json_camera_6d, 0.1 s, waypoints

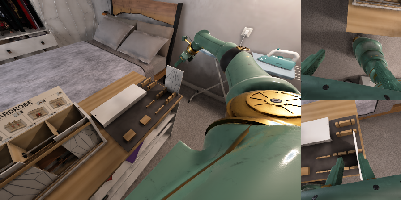R 188 -250 792, -44 35 83, 61 -57 56, 32. L -401 328 170, 0 69 72, 73 -49 47, 110. Base. Head -43 46. Camera 1482, 0 -69 -72
{"right": {"position": [0.188, -0.250, 0.792], "rotation": [-0.664, -0.747, -0.035, 0.607, -0.567, 0.557], "gripper": 0.032}, "left": {"position": [-0.401, 0.328, 0.170], "rotation": [-0.680, -0.531, 0.506, 0.733, -0.492, 0.469], "gripper": 0.110}, "base": [0.000, 0.000, 0.000], "head": [-0.749, 0.806]}

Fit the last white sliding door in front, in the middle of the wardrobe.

{"right": {"position": [0.198, -0.243, 0.814], "rotation": [-0.650, -0.759, -0.021, 0.636, -0.559, 0.532], "gripper": 0.032}, "left": {"position": [-0.402, 0.328, 0.170], "rotation": [-0.680, -0.528, 0.508, 0.733, -0.491, 0.471], "gripper": 0.110}, "base": [0.000, 0.000, -0.001], "head": [-0.747, 0.807]}
